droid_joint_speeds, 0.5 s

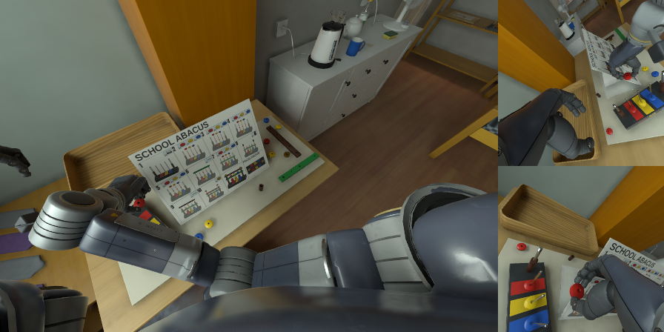R joints -79 51 15 68 -46 -98 52, 346 255 206, 0 -1 -100, 100 2 0, 22, tips 15 28 124, 24 65 125, 7 65 125, -10 43 56, -22 42 51. L joints 92 84 -63 81 111 -96 -55, 383 462 345, 0 0 -100, -65 76 0, 46, tips 15 -16 124, 24 -77 125, 7 -77 125, -10 -40 66, -22 -39 60. Torso joints 623. Base. Head -11 57. Camera 100 -10 690, 53 -11 -84, -20 -98 0

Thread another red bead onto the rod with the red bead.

[0.03, 0.47, 0.00, -0.90, -0.06, 0.28, 0.33, 0.92, 0.000, 0.000, 0.000, 0.000, 0.000, 0.000, 0.000, 0.000, 0.000, 0.000, 0.000, 0.000, 0.000, 0.000, 0.000, 0.00, 0.00, 0.00, 0.01, 0.00, 0.00, 0.01, 0.52, 0.000, 0.000, 0.000, 0.000, 0.000, 0.000, 0.000, 0.000, 0.000, 0.000, 0.000, 0.000, 0.000, 0.000, 0.000, -0.002, 0.000, 0.000, 0.000, 0.00, 0.00]
